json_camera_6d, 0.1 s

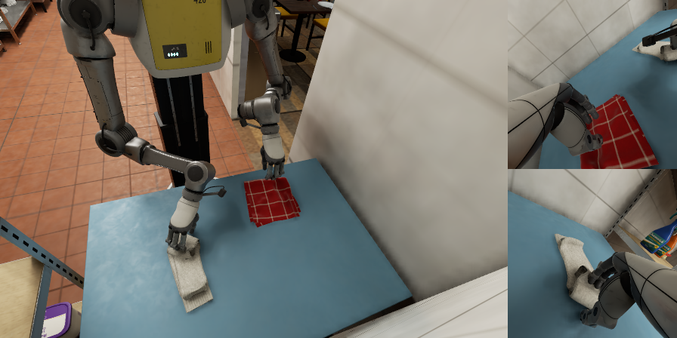R -224 233 808, -15 75 64, -34 57 -75, 49, tips 13 18 134, 25 83 135, 6 83 135, -11 84 132. L 49 10 893, -10 66 75, -35 -72 59, 28, tips 15 -28 134, 25 -73 136, 7 -73 135, -11 -73 132. Base. Camera 1642, 10 -66 -75
{"right": {"position": [-0.224, 0.233, 0.808], "rotation": [0.929, 0.329, -0.169, -0.339, 0.574, -0.746], "gripper": 0.049, "thumb": [0.013, 0.018, 0.134], "index": [0.025, 0.083, 0.135], "middle": [0.006, 0.083, 0.135], "ring": [-0.011, 0.084, 0.132]}, "left": {"position": [0.049, 0.010, 0.893], "rotation": [-0.930, 0.204, -0.305, -0.353, -0.725, 0.592], "gripper": 0.028, "thumb": [0.015, -0.028, 0.134], "index": [0.025, -0.073, 0.136], "middle": [0.007, -0.073, 0.135], "ring": [-0.011, -0.073, 0.132]}, "base": [0.000, 0.000, 0.000]}

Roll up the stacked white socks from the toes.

{"right": {"position": [-0.225, 0.235, 0.810], "rotation": [0.929, 0.331, -0.167, -0.339, 0.578, -0.742], "gripper": 0.050, "thumb": [0.013, 0.019, 0.134], "index": [0.025, 0.083, 0.136], "middle": [0.006, 0.083, 0.136], "ring": [-0.011, 0.084, 0.131]}, "left": {"position": [0.049, 0.010, 0.892], "rotation": [-0.930, 0.204, -0.305, -0.353, -0.725, 0.591], "gripper": 0.029, "thumb": [0.015, -0.028, 0.134], "index": [0.025, -0.073, 0.136], "middle": [0.007, -0.073, 0.135], "ring": [-0.011, -0.073, 0.132]}, "base": [0.000, 0.000, 0.000]}
